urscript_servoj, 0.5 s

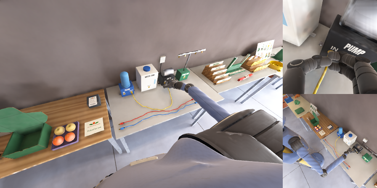R joints -3 48 -1 89 -24 -24 123, 808 -669 61, 81 -5 -59, 16 -94 29, 0, tips 0 -6 154, 15 3 158, -15 6 156. Torso joints 877. Base. Head -24 49. Camera 121 -39 890, 60 -26 -76, -41 -91 0
servoj([-0.0457, 0.8349, -0.0104, 1.5609, -0.4140, -0.4119, 2.1394])
rq_move(255)
set_thumb([0.000, -0.006, 0.154])
set_index([0.015, 0.003, 0.158])
set_middle([-0.015, 0.006, 0.156])
set_torso([0.877])
set_base([0.000, 0.000, 0.0000])
set_head([-0.4177, 0.8560])

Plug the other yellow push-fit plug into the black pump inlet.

servoj([-0.0805, 0.8326, 0.0053, 1.5838, -0.3987, -0.4085, 2.1381])
set_thumb([0.000, -0.008, 0.157])
set_index([0.015, 0.003, 0.159])
set_middle([-0.015, 0.007, 0.159])
set_base([0.000, 0.000, 0.0013])
